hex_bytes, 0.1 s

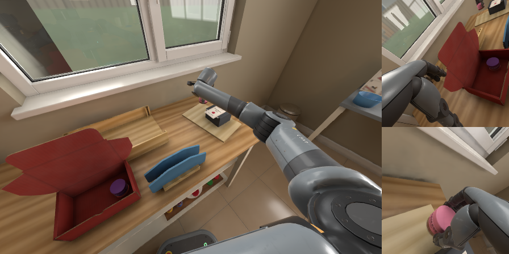R 84 443 697, 1 100 7, 20 -7 98, 52, tips 17 14 123, 27 87 128, 6 78 125, -16 82 121. L -487 290 26, -1 100 8, -4 8 -100, 96, tips 17 13 122, 29 -106 123, 6 -107 125, -18 -107 121. Base. Camera 565, 0 71 70, 100 0 0

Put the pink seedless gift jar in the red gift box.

8018027908008008009EA800800800800800800800800800800800800800800800800800800000800800800800800800800800800800800800800800800
